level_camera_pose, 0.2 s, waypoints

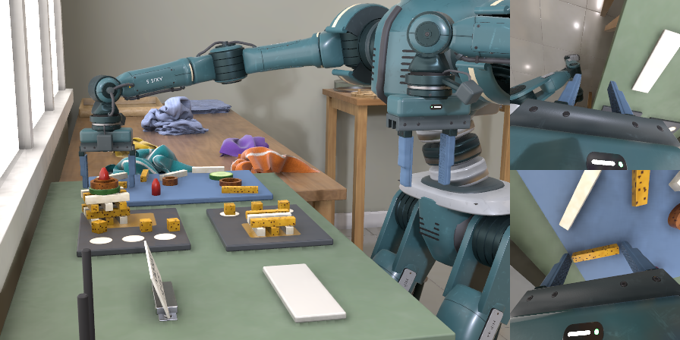R -330 353 1574, 0 100 -2, 100 0 8, 92. L 252 224 1034, 0 100 0, -98 0 -21, 50. Base. Camera 382, 0 20 98, 100 0 0
R418588643500600498600500508092 L563556508500600500402500479050 B500500500

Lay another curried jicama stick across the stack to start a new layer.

R418588643500600498600500508083 L563556508501600501402501479050
